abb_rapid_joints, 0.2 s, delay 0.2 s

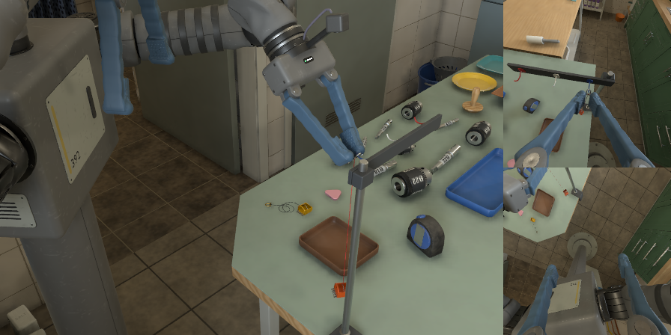R joints 142 43 -84 110 -95 145 -151, 290 -178 478, 0 0 -100, -12 -99 0, 124. L joints 92 14 -66 103 -144 98 14, 554 -121 339, 52 -48 -71, -68 -73 0, 8. Camera 491 -741 745, -10 81 -57, 99 10 -4
T_ROB_R: MoveAbsJ [141.7,43.4,-84.5,110.2,-94.8,144.6,-151.1], vmax, fine, tool0;
T_ROB_R: g_MoveTo 124.0;
T_ROB_L: MoveAbsJ [91.6,14.1,-65.8,103.5,-144.2,97.9,14.2], vmax, fine, tool0;
T_ROB_L: g_MoveTo 7.7;

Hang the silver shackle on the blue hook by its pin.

T_ROB_L: MoveAbsJ [91.3,13.7,-66.0,102.7,-144.5,97.2,14.1], vmax, fine, tool0;
T_ROB_L: g_MoveTo 5.4;
